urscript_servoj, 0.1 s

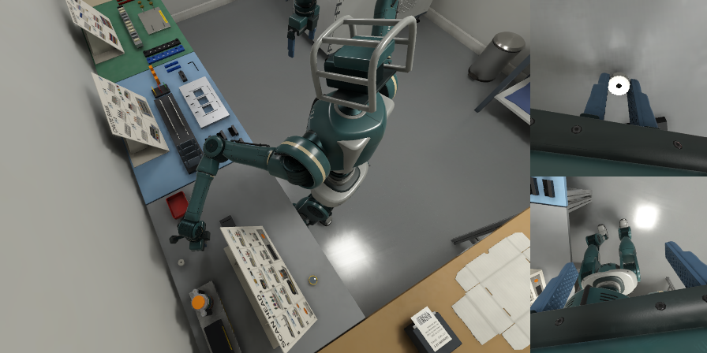R joints 154 35 -111 102 -37 99 -118, 324 -139 1352, 0 0 -100, 0 -100 0, 110. L joints 79 14 112 96 104 73 108, 240 592 893, 0 0 -100, 68 -74 0, 24. Torso joints 485. Base. Camera -155 575 2004, 32 -31 -90, -76 -65 -5
servoj([2.6819, 0.6109, -1.9323, 1.7781, -0.6496, 1.7352, -2.0653]) # right
rq_move(0) # right
servoj([1.3712, 0.2509, 1.9499, 1.6681, 1.8077, 1.2725, 1.8909]) # left
rq_move(199) # left
set_torso([0.485])
set_base([0.000, 0.000, 0.0000])

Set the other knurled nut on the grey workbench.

servoj([2.6812, 0.6074, -1.9323, 1.7765, -0.6492, 1.7348, -2.0646]) # right
servoj([1.3537, 0.2587, 1.9695, 1.6489, 1.8218, 1.2565, 1.8942]) # left
rq_move(211) # left
set_base([0.000, 0.000, -0.0001])
